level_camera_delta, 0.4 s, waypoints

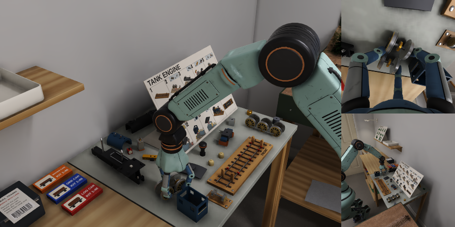R -15 710 735, 0 100 0, 60 0 -80, 50, tips 0 -39 149, 26 15 147, -26 15 147. Base. Camera 744, -2 52 85, 100 3 0

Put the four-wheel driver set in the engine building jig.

R514472516500547500486t500507499i498495499m502495499
